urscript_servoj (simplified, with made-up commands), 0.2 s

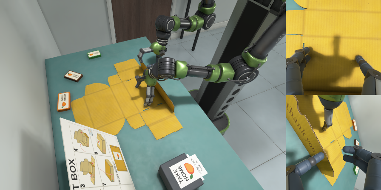R joints -14 -17 125 11 -94 24, 466 -119 90, 78 9 -62, 62 -29 73, 41, tips 0 -30 131, 12 29 132, -12 29 132. L joints -20 3 98 31 -71 99, 534 19 20, 36 3 -93, -1 -100 -3, 118, tips 0 67 146, 12 -67 147, -12 -67 147. Torso joints 614. Base. Camera 771 521 714, -27 -56 -78, -91 41 2
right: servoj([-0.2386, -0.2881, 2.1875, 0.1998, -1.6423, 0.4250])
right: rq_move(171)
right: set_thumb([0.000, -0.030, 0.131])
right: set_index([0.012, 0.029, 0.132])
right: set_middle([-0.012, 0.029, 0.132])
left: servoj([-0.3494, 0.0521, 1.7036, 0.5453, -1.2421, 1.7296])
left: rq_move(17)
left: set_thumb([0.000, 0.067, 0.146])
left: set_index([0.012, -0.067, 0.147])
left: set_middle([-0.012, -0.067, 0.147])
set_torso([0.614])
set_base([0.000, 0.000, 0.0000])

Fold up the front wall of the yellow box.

right: servoj([-0.1328, 0.0191, 1.9441, 0.3498, -1.8312, 0.5676])
right: rq_move(162)
right: set_thumb([0.000, -0.032, 0.133])
right: set_index([0.012, 0.032, 0.134])
right: set_middle([-0.012, 0.032, 0.134])
left: servoj([-0.3414, 0.0450, 1.6783, 0.5623, -1.2317, 1.7119])
left: rq_move(18)
left: set_thumb([0.000, 0.067, 0.147])
left: set_index([0.012, -0.068, 0.147])
left: set_middle([-0.012, -0.067, 0.148])
set_base([0.000, 0.000, 0.0001])
